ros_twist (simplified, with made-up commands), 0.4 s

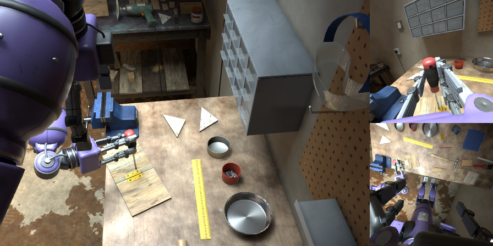R 414 5 624, 0 0 -100, 0 -100 0, 128. L 427 320 188, 90 41 -17, 42 -91 4, 31. Camera 526 -418 1042, 8 68 -73, 99 -11 0

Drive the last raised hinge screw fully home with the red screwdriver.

right_twist: {linear: {x: 0.000, y: 0.000, z: 0.000}, angular: {x: 0.00, y: 0.00, z: 0.00}}
right_gripper: {position: 0.128}
left_twist: {linear: {x: 0.009, y: -0.013, z: 0.000}, angular: {x: -0.01, y: -0.01, z: 0.46}}
left_gripper: {position: 0.000}
